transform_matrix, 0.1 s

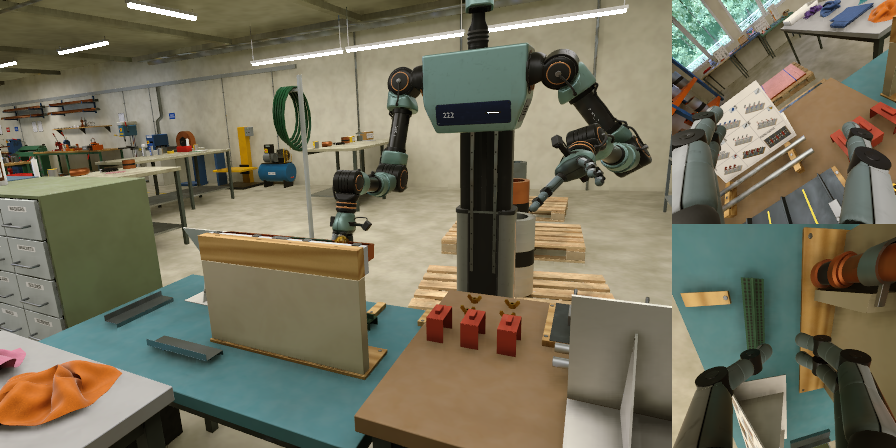R 517 -278 201, 22 -4 -97, 98 2 22, 25, tips 0 -22 146, 12 21 146, -12 20 146. L 536 288 426, 91 -14 -39, -34 -79 -52, 126, tips 0 75 145, 12 -74 147, -12 -74 147. Base. Camera 1598 338 614, -84 -49 -23, -49 87 -6
right matrix: -0.009 0.976 0.219 0.517 0.999 0.019 -0.043 -0.278 -0.046 0.218 -0.975 0.201; gripper: 0.025; thumb: 0.000 -0.022 0.146; index: 0.012 0.021 0.146; middle: -0.012 0.020 0.146
left matrix: 0.233 -0.343 0.910 0.536 -0.602 -0.785 -0.142 0.288 0.764 -0.515 -0.389 0.426; gripper: 0.126; thumb: 0.000 0.075 0.145; index: 0.012 -0.074 0.147; middle: -0.012 -0.074 0.147
base: 0.000 0.000 0.000

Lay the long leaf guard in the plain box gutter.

right matrix: 0.025 0.981 0.191 0.502 1.000 -0.021 -0.022 -0.287 -0.018 0.191 -0.981 0.146; middle: -0.012 0.021 0.146
left matrix: 0.233 -0.343 0.910 0.536 -0.604 -0.785 -0.141 0.287 0.763 -0.516 -0.390 0.426
